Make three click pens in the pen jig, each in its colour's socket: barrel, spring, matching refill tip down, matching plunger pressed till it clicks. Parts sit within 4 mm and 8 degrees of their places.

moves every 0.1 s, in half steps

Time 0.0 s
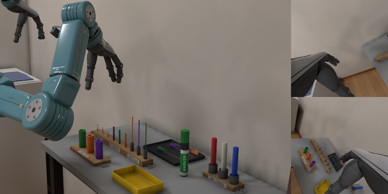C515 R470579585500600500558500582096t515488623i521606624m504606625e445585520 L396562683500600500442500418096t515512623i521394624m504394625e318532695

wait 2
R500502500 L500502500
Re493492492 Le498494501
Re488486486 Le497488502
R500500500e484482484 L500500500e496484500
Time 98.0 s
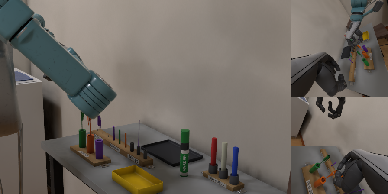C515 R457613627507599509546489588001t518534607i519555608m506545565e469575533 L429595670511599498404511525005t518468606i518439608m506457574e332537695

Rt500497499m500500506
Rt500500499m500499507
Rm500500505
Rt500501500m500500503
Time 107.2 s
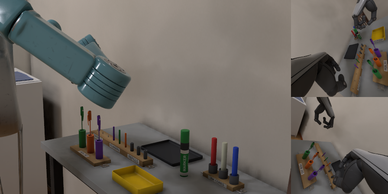C515 R473601604503600508544491589004t517534607i518560607m506545571e479562509 L449601661510599499401510504005t518468606i518438608m506457574e351549694

R553476428502464499500m500500502 L592528459502472499500
R552478429502464499500 L590530460502472499500
R549480433500466500500m500500502 L586540460502474499500
R542482444500472500500 L573556467500478500500
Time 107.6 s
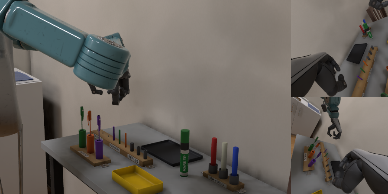C515 R483596590502599510521490597006t517533606i518562608m506544573e479546490 L467608653510599501402510486005t518468606i518438608m506457574e371560684

R530486460502480499500m500499501 L555576475500484500500e553538447
R517492477502488499500 L533592486502490499500e530536455
R506498490 L515600494
L502594499
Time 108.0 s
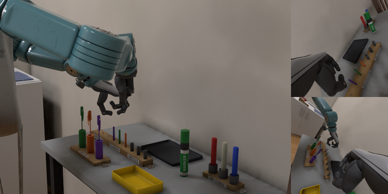C515 R486595585501599511514489598005t517532606i518562608m506543574e478541485 L474627651510599502403510479005t518468606i518438608m506457574e379568675

R500500500 L498576501
L498556501
L497540499
L498526501
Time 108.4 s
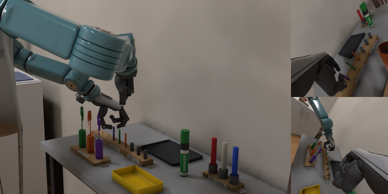C515 R486594585501599511514489598005t517532606i518562608m506543574e478541485 L474637651510599503403511480005t518468606i518438608m506457574e379573670

hold
hold
hold
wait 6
R499502498
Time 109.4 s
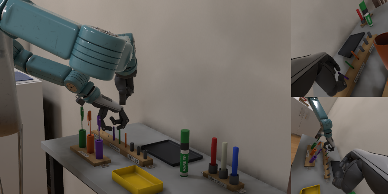C515 R486595585501599511514489598005t517532606i518562608m506543574e478541485 L474638651510599503403511480005t518468606i518438608m506457574e379573669

hold
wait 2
L501502502
Lt500498500i500503500
L501500502t500495500i501505500
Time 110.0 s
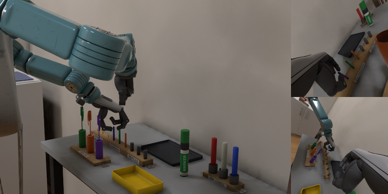C515 R486595585501599511514489598005t517532606i518562608m506543574e478541484 L474638651510599503403511480005t518467606i518439608m506457574e379573669

Li501506500
L500496500i501506499
L500496500i500506499
Lt500503500i500501500
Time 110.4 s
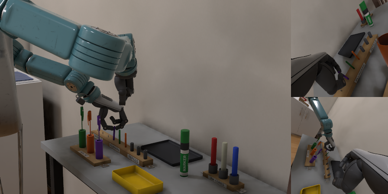C515 R486595585501599511514489598005t517532606i518562608m506543574e478541484 L474638651510599503403511480000t518463607i519445608m506457574e379573670

Lt500501499i500502499m500500499
Lt501498497i501503497m501500497
Lt501497498
Lt500496499i500504498m500500497
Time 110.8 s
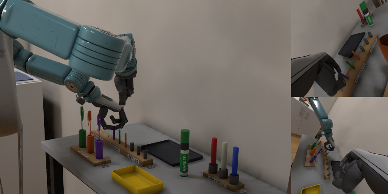C515 R486595585501599511514489598005t517532606i518562608m506543574e478541484 L474638651510599503403511480000t518464605i519447607m507457572e379573670

L500492500m500500497
L500478500m500500497
L501456497i501504499m500500497
L501434493m500500497e502476524
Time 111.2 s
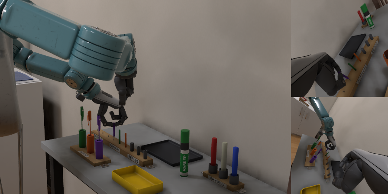C515 R486595585501599511514489598005t517532606i518562608m506543574e478541484 L474633651511599503403511480000t517464606i519447607m507457568e378572671

L498414488t501496498m500500497e507468528
L498402480499502503500
L498404469499506510500m500500497
L497414451498512520500
